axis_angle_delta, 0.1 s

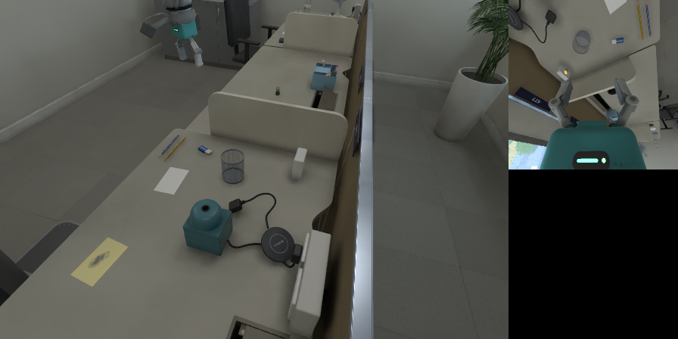R 339 -643 418, 6 -7 -100, 45 89 -4, 61. Camera -314 -1021 697, 72 21 -67, 31 -95 3

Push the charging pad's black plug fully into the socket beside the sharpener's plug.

position: -0.6 -1.4 0.2; rotation: -0.08 -0.22 -0.97 16.5
